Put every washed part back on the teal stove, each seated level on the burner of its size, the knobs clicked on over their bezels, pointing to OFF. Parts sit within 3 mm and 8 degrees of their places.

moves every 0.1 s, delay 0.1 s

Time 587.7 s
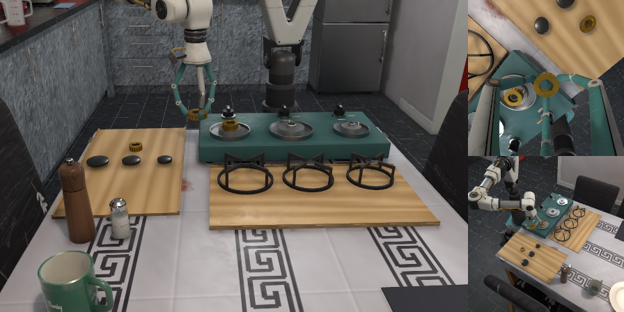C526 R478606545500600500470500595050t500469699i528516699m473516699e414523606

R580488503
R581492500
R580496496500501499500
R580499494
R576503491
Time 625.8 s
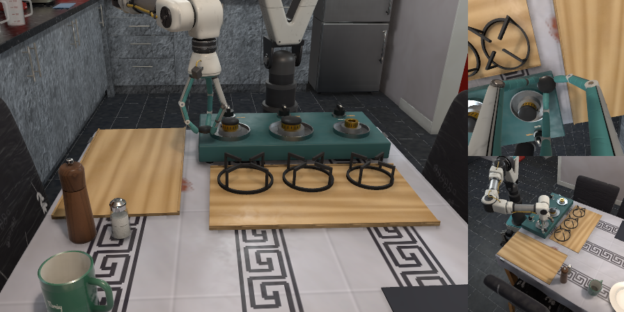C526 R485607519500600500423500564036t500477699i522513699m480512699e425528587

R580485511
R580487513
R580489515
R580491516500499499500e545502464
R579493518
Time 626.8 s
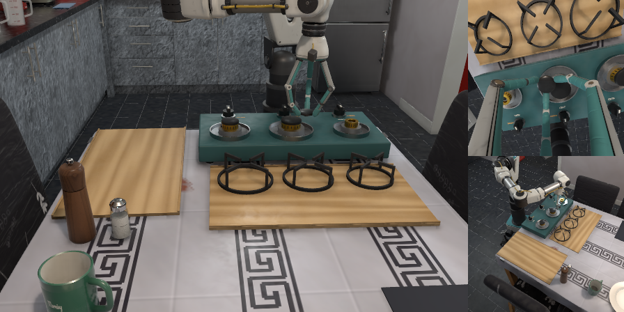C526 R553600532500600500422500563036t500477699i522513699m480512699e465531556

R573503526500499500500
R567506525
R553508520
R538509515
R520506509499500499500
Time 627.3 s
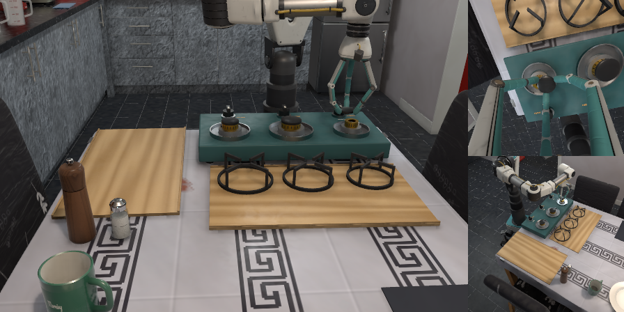C526 R582602541499600500422499562036t500477699i522513699m480512699e492533549

R509503505
hold
hold
R500499501
hold
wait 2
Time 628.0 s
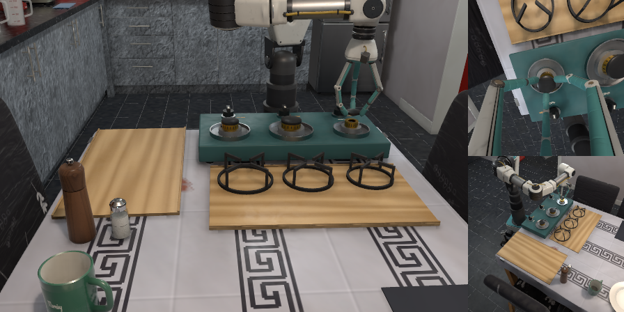C526 R585604543500600500422500562036t500477699i522513699m480512699e497535549

R500500501
hold
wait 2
R500501502
R501505502
R501509502
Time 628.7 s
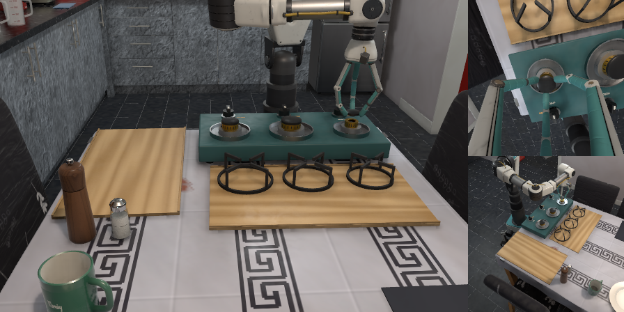C526 R585605543500600500422500562036t500477699i522513699m480512699e496535549

R501511501
R501511501
R501509501
R501505502
hold
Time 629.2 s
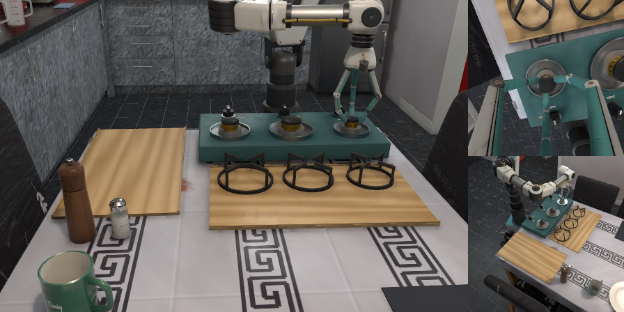C526 R585609543500600500422500562036t500477699i522513699m480512699e496537549

hold
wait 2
R500500501t500506498i491494497m509495497
R500501501t500501500i500500501m500500501
R500500501t500499500i501501500m499500500
R500498501t500499500i501501500m499501500
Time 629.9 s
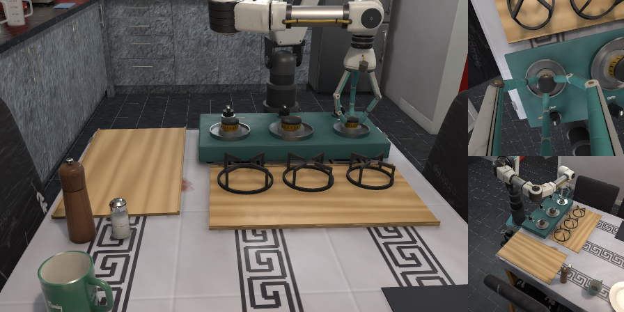C526 R585610543500600500422500562039t500475699i524513700m479513700e496537549

R500490500t500498500i501501500m498501500
R501480498500502500500t500498500i502501500m498501500
R502474489500507500500t500492500i507504500m492504500
R502474478500512500500t500486501i511507500m488507500
R502482463500519501500t500483501i514508500m485509500
R503491452500525501500t500482500i515509500m484509500
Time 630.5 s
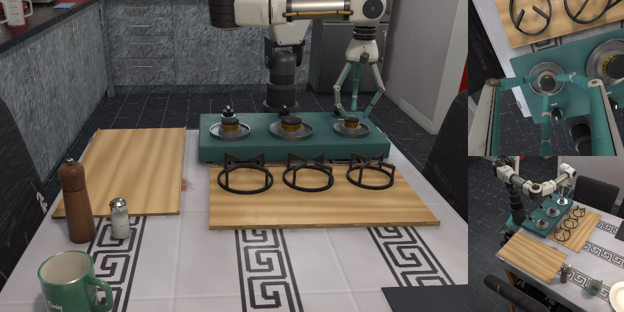C526 R585603540500600500426500567056t500466699i530517700m471517700e497534548

R504501445500529500500t500483500i516509500m484509500
R504508443499530500500t500483500i516509500m484509500
R502515442499530500500t500483500i515509500m485509500
R502519444499529500500t500486500i512507500m487507500
R502522448499527500500
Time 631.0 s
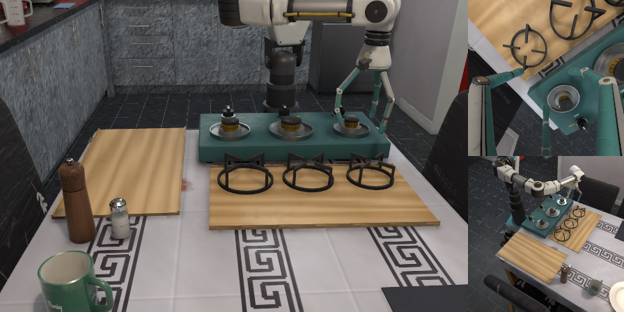C526 R587603516500600501459499591114t500436700i555532700m445532700e504533548

R503523454499524500500
R502521465498519500500
R502518476498513500500
R501511487498507500500
hold
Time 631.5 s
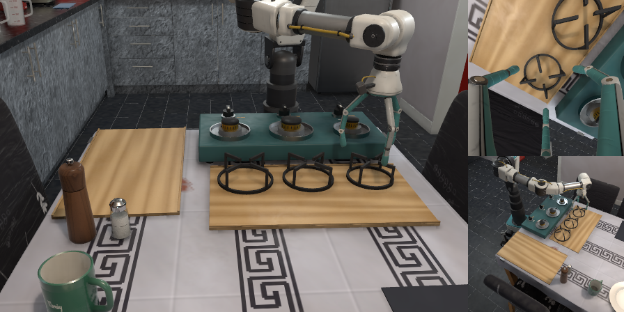C526 R588613498500600501491499600131t500428700i562536700m438536700e515536549

R501500500499501500500
hold
hold
hold
R500507501
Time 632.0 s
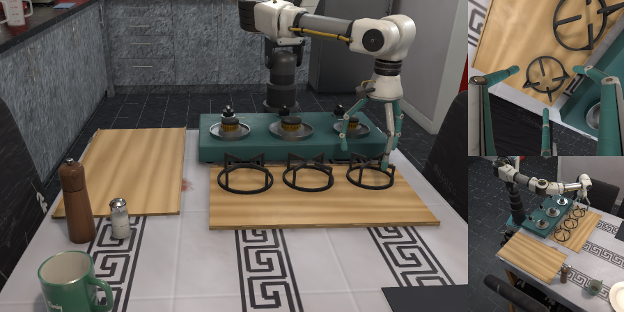C526 R588614496500600500494500600131t500428700i562536700m438536700e516537550

R500516501
R500525501
R501529501
R501529501
R500525502
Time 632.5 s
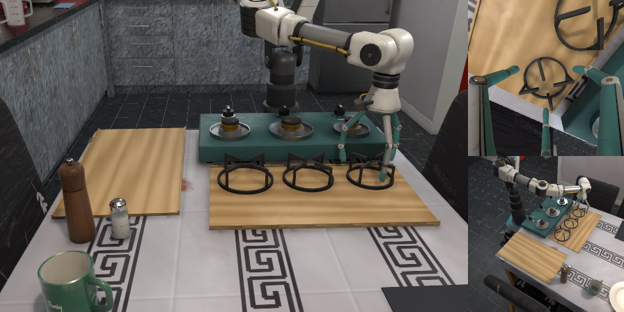C526 R588623496500600500494500600131t500428700i562536700m438536700e517540550

R500519502
R500513502
R501506501
hold
hold
